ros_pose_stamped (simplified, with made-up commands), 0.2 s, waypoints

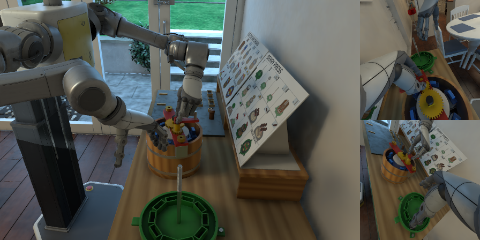R 461 -409 1056, 0 0 -100, 68 73 0, 104, tips 9 -10 133, 25 112 135, 6 113 135, -11 113 131. L 529 -167 1028, -31 -11 -94, -30 95 -1, 7, tips 16 -34 134, 17 -66 135, 7 -48 68, -11 -47 60. Base. Camera 637 -931 1463, -11 86 -50, 99 14 2
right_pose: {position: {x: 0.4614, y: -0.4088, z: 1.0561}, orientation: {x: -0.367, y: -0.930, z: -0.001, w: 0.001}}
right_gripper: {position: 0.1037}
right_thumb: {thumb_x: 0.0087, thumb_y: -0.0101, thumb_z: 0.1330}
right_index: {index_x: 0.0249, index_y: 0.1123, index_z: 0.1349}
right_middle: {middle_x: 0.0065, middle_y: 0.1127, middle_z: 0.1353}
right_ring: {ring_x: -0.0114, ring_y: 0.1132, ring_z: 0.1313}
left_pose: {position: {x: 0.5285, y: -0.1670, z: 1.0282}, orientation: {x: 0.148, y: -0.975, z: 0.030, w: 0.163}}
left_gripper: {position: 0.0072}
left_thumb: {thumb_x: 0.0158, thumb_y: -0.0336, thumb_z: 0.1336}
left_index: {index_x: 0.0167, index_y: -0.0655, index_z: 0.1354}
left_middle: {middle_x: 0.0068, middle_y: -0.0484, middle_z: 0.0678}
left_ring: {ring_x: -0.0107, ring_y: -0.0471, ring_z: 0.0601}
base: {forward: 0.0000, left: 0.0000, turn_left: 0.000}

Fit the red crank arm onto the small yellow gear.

right_pose: {position: {x: 0.4614, y: -0.4087, z: 1.0560}, orientation: {x: -0.368, y: -0.930, z: -0.003, w: 0.000}}
right_thumb: {thumb_x: 0.0088, thumb_y: -0.0099, thumb_z: 0.1331}
right_index: {index_x: 0.0249, index_y: 0.1122, index_z: 0.1349}
right_middle: {middle_x: 0.0065, middle_y: 0.1127, middle_z: 0.1354}
right_ring: {ring_x: -0.0114, ring_y: 0.1130, ring_z: 0.1314}
left_pose: {position: {x: 0.5286, y: -0.1673, z: 1.0252}, orientation: {x: 0.146, y: -0.975, z: 0.031, w: 0.165}}
left_gripper: {position: 0.0000}
left_thumb: {thumb_x: 0.0176, thumb_y: -0.0522, thumb_z: 0.1280}
left_index: {index_x: 0.0203, index_y: -0.0479, index_z: 0.1291}
left_middle: {middle_x: 0.0068, middle_y: -0.0482, middle_z: 0.0679}
left_ring: {ring_x: -0.0107, ring_y: -0.0472, ring_z: 0.0601}
base: {forward: 0.0002, left: -0.0005, turn_left: 0.000}
